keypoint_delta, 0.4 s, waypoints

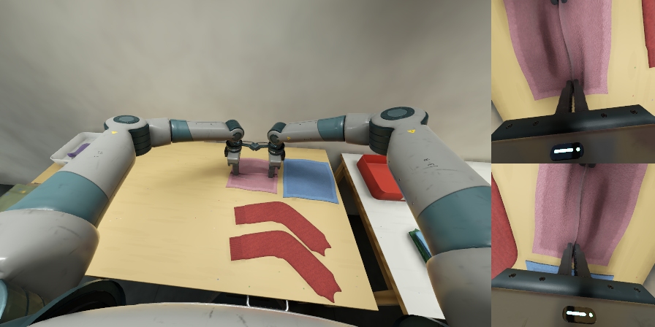R 127 657 512, -1 100 0, 8 0 100, 6. L -48 656 527, 0 100 0, -9 0 -100, 6. Base. Head 5 48. Camera 1473, 0 75 67, 100 0 0

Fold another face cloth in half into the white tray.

R501491499500500507500500498 L498492499501500505500500496 B500499500
